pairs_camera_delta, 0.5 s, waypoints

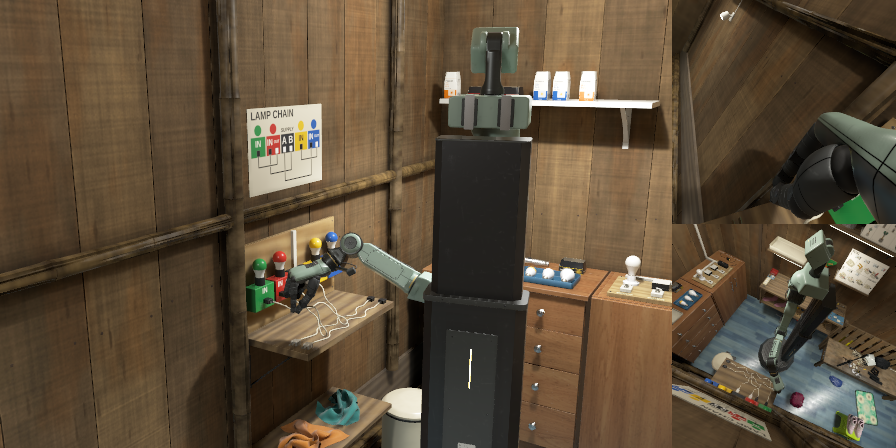R -126 258 2055, -30 94 18, -93 -24 -29, 0, tips 20 47 149, 23 61 150, 8 52 86, -13 49 76. Base. Camera 843, 0 -97 -22

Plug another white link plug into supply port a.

position x=+5 y=+62 z=+11 rotation rx=-22.4 ry=+20.3 rz=-1.0 grip=+1 thumb thumb_x=+0 thumb_y=+5 thumb_z=-1 index index_x=+0 index_y=-2 index_z=+0 middle middle_x=+0 middle_y=+1 middle_z=-2 ring ring_x=+0 ring_y=+1 ring_z=-2
